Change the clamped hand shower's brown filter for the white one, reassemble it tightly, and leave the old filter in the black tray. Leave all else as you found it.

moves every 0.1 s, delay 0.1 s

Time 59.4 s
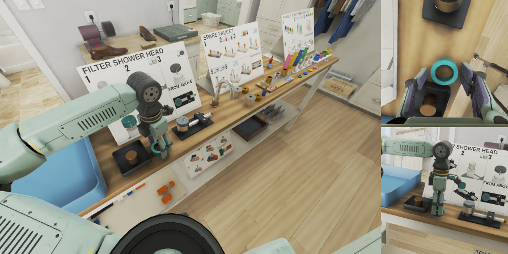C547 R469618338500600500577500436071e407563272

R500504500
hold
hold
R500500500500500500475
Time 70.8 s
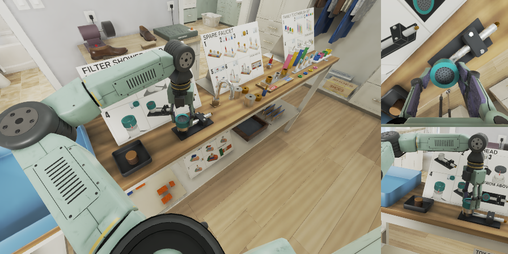C547 R491607362500600500599500483056e424559303

R499500499500554500500e500498499
R499500499500553500500
R499500499500553500500
R499500499500553501500e500496499
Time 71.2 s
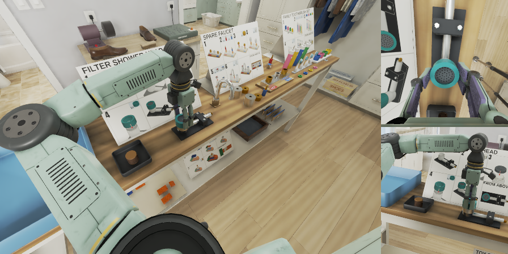C547 R491607362501600500558500419056e423560303

R499500499500553501500
R498500499500553501500e500500500
R498500500500553501500e500503501
R498500500500553501500e500494498
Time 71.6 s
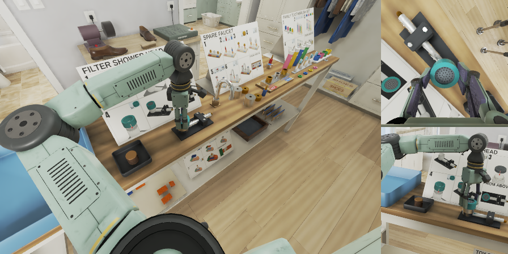C547 R491607362501600500484500401056e423561303

R498500500500553500500
R498500500500553500500
R498500500500553500500e499500499
R498500500501553500500e500491497
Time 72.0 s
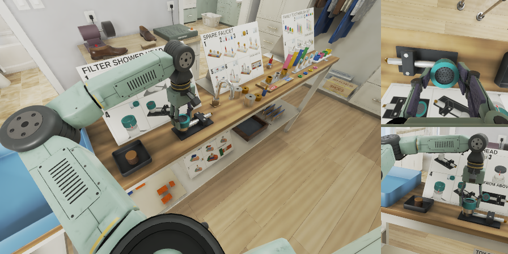C547 R491607362501600499419500441056e423562304

R498500501501553500500
R498500501501553500500
R499500501501552500500
R499500501500553500500
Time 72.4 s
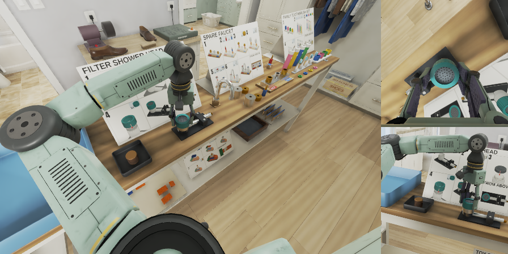C547 R491607362500600500401500514056e423562304

R499500501500549500500
R499500501500532500500
hold
hold
